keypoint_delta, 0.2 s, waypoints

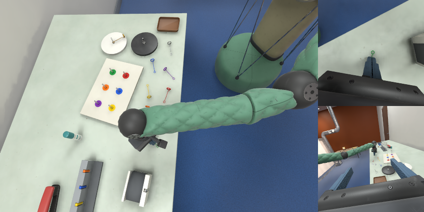R 12 392 885, -12 7 -99, -99 -1 12, 110. L -104 678 87, 13 98 -13, -71 0 -71, 0. Camera 692, -11 94 33, 99 12 0

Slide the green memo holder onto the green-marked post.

R500500500500500500500500500 L501472505500499502494500494
